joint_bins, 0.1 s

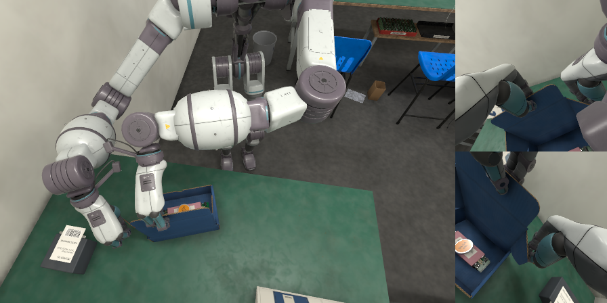R joints 40 47 0 97 54 -85 -8, 692 -504 186, -8 -3 -100, 97 25 -8, 0, tips 21 50 152, 30 65 154, 6 63 154. L joints 101 -11 -89 79 33 -92 90, 701 -366 285, 22 2 -98, -98 -3 -22, 0, tips 21 -50 152, 28 -67 154, 6 -67 155. Torso joints 517. Base. Camera 897 -195 930, -50 6 -86, 15 99 -2

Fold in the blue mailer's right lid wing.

113 125 141 139 129 141 127 0 128 128 128 128 128 128 128 128 128 128 128 128 128 128 128 128 0 128 128 128 128 128 128 128 128 128 128 128 128 128
